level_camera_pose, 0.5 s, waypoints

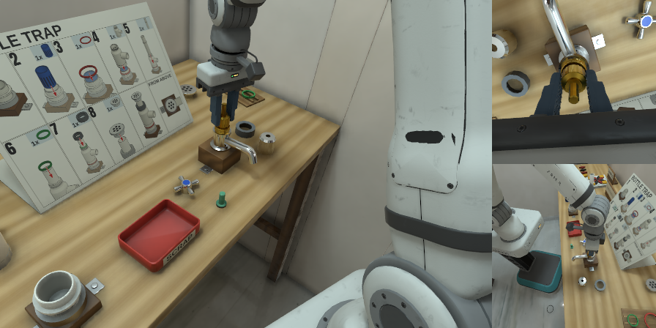R -2 390 600, 0 100 0, -77 0 -63, 27. Camera 1332, 8 65 76, 99 -12 0
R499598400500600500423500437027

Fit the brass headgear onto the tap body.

R499598400500600500423500436042
